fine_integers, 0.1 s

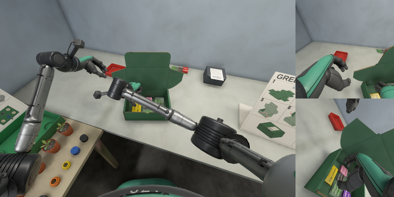R 510 40 94, 1 -28 -96, 100 -4 2, 57, tips 16 15 124, 23 91 126, 6 82 125, -10 40 66, -21 39 59. L 594 185 206, 9 -56 -82, -99 -15 0, 28, tips 15 -25 124, 23 -68 125, 6 -69 125, -10 -40 66, -22 -39 60. Base. Head -3 46. Camera 109 -4 576, 64 -4 -76, -5 -100 0
51046,3989,9432,21058,20199,-2761,5731,1553,1452,12448,2319,9117,12625,597,8248,12543,-1007,4032,6621,-2120,3881,5948,59356,18478,20587,20320,-17453,6325,2790,1512,-2544,12450,2341,-6796,12515,644,-6873,12497,-995,-4001,6632,-2161,-3875,5977,0,0,0,-524,8040

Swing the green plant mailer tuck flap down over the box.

50566,2430,14489,21366,20557,-970,4120,1453,2355,12447,2369,8427,12536,597,7042,12543,-1015,4048,6616,-2091,3887,5957,59315,18424,20493,20324,-17456,6325,2842,1521,-2486,12368,2339,-6802,12513,641,-6880,12494,-1000,-4001,6639,-2137,-3878,5987,2,4,2,-532,8037
